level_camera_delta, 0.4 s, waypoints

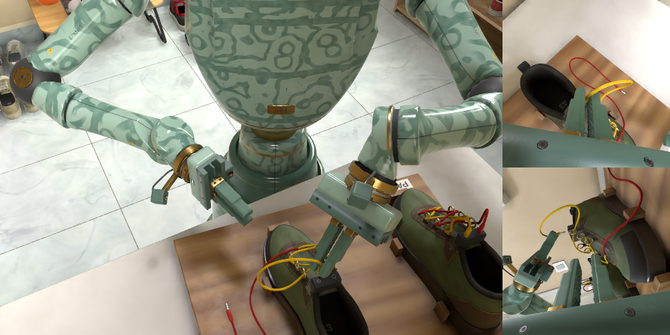R -9 727 533, 67 8 -74, -1 100 10, 14. L 103 657 393, -44 76 -48, -74 0 67, 6. Base. Camera 862, 0 75 66, 100 -1 0

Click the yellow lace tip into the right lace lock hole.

R500500500500500500500 L501508500498499501494
